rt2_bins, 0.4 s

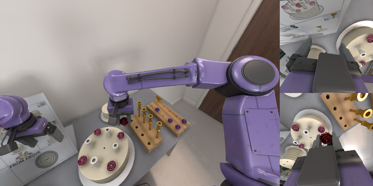R 394 0 219, 0 -1 -100, -10 -100 1, 37. L 400 339 172, 0 0 -100, 0 -100 0, 94. Base. Camera 134 -18 591, 76 -17 -63, -21 -98 0

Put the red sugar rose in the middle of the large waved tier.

0 102 189 108 128 128 128 161 128 128 128 128 128 128 0 128 128 128
